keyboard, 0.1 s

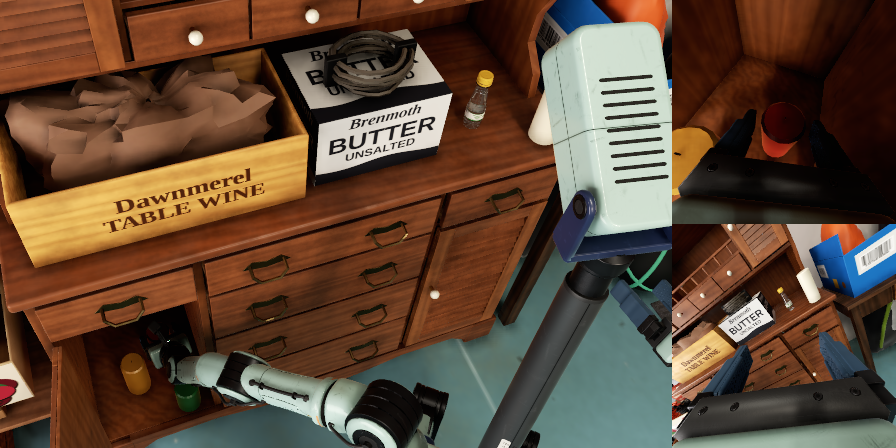R 546 907 591, -35 14 93, 88 37 28, 94. L -341 1648 881, -42 58 70, 85 0 52, 75. Camera 1763, 6 79 61, 100 -7 0

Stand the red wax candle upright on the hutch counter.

L> f1
